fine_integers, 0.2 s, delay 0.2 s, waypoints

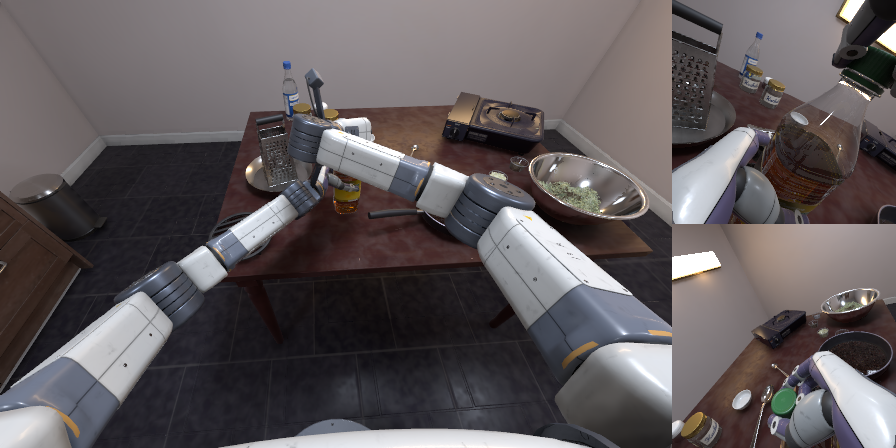R 745 -84 265, 86 5 -50, 5 -100 0, 12, tips 15 27 124, 16 64 125, 6 45 67, -9 40 61, -21 40 54. L 739 -87 110, 30 -84 -45, -94 -33 0, 72, tips 15 -3 125, 21 -90 126, 4 -90 125, -13 -93 121, -28 -88 110. Base. Camera 128 -6 611, 66 -5 -75, -7 -100 0
74531,-8436,26525,-26978,-658,-15512,1221,1518,2704,12375,1609,6398,12461,617,4452,6706,-945,4026,6062,-2087,3952,5446,73950,-8727,10952,18429,-13039,11322,7216,1499,-283,12462,2118,-8969,12572,417,-9030,12498,-1259,-9274,12146,-2771,-8834,10952,0,0,0

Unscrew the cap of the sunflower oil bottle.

74518,-8335,26562,-26470,-2059,-15213,58,1748,5134,11560,1885,4201,11601,623,4454,6212,-1043,4128,5667,-2103,4068,5173,74024,-8667,10956,18559,-13112,11330,5768,1683,-5840,10978,2124,-6749,12558,398,-7453,12334,-1204,-8409,12166,-2779,-8906,10959,-1,96,3
